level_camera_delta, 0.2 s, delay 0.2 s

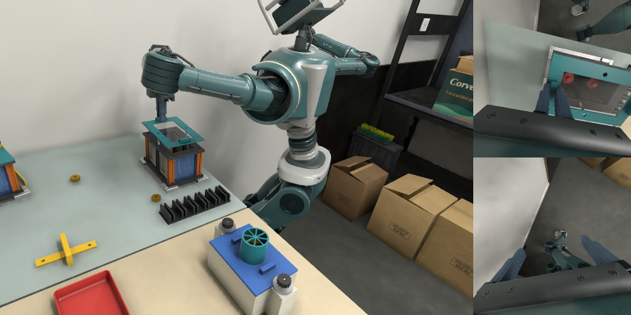R 345 396 1530, 0 100 0, 97 0 -23, 110. L -215 442 1018, 0 100 0, 59 1 -81, 11. Base. Camera 613, 5 49 87, 99 -11 0

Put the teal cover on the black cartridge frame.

R500500500 L501503500500499500489
